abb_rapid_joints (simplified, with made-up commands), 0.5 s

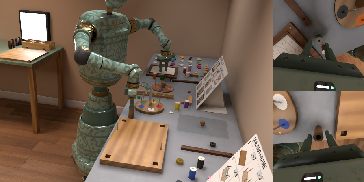R joints 86 52 -101 102 104 -87 46, 464 -273 68, 0 -1 -100, 52 -86 0, 45. L joints 107 96 -125 130 97 -85 38, 288 414 87, -1 0 -100, -40 -92 0, 41. Torso joints 334. Base. Camera 1284 -1523 778, -50 78 -38, 83 56 6
T_ROB_R: MoveAbsJ [86.2,51.9,-100.7,101.8,104.2,-86.9,46.4], v10, fine, tool0;
T_ROB_R: g_MoveTo 45.2;
T_ROB_L: MoveAbsJ [106.5,96.3,-125.0,130.0,97.1,-85.2,38.0], v10, fine, tool0;
T_ROB_L: g_MoveTo 41.1;
Set_torso [333.9];
Set_base [0.0,0.0,0.0];

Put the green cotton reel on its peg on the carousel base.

T_ROB_R: MoveAbsJ [86.2,51.7,-100.7,101.7,104.2,-86.8,46.5], v10, fine, tool0;
T_ROB_R: g_MoveTo 24.0;
